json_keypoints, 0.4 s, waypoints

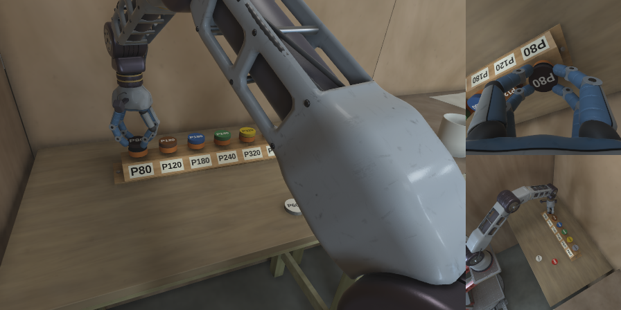R 959 161 92, -1 0 -100, 42 91 0, 30, tips 19 -23 146, 18 23 145, -18 23 145, -18 -23 145. Camera 223 207 465, 79 -35 -50, -38 -92 6
{"arm": {"points": [960.3, 160.4, 212.4, 948.9, 138.3, 92.3, 970.0, 183.4, 92.4], "thumb": [19.3, -22.7, 145.8], "index": [18.4, 23.1, 145.4], "middle": [-18.4, 22.5, 145.2], "ring": [-18.4, -23.3, 145.5]}}

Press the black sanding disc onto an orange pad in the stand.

{"arm": {"points": [960.9, 160.8, 208.9, 953.4, 145.5, 88.9, 967.4, 177.3, 89.0], "thumb": [18.0, -4.7, 138.7], "index": [20.4, -2.8, 135.6], "middle": [-16.4, -3.2, 135.5], "ring": [-17.4, 2.8, 135.5]}}
